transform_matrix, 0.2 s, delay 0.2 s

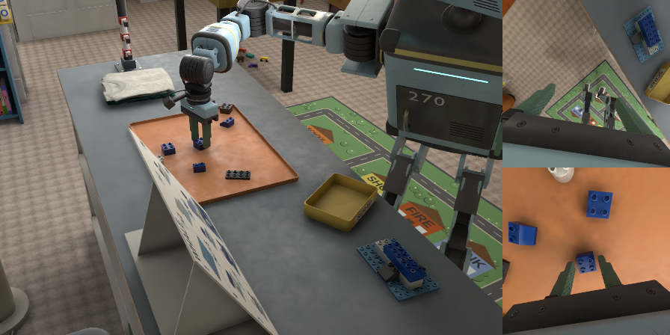R 373 -594 29, 1 0 -100, -36 -93 -1, 43. L 428 204 235, 0 0 -100, 0 -100 0, 110. Base. Camera 1453 130 780, -74 -39 -55, -46 89 0
right matrix: 0.933 -0.360 0.009 0.373 -0.360 -0.933 0.004 -0.594 0.007 -0.007 -1.000 0.029; gripper: 0.043
left matrix: 1.000 0.000 0.000 0.428 0.000 -1.000 0.000 0.204 0.000 0.000 -1.000 0.235; gripper: 0.110
base: 0.000 0.000 0.000

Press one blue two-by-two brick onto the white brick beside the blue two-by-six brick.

right matrix: 0.933 -0.360 0.010 0.373 -0.360 -0.933 0.004 -0.594 0.008 -0.007 -1.000 0.025
left matrix: 1.000 0.000 0.000 0.428 0.000 -1.000 -0.001 0.204 0.000 0.001 -1.000 0.235
